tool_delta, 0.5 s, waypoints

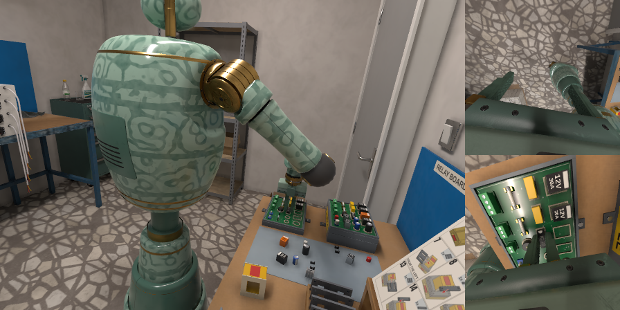R 273 517 895, 1 100 1, 94 0 -33, 13. L -306 115 1308, 0 100 -1, 77 -1 -64, 110. Base. Camera 554, 2 32 95, 100 -7 0

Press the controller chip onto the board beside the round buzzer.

R500501510500500500488 L500500500 B500500500
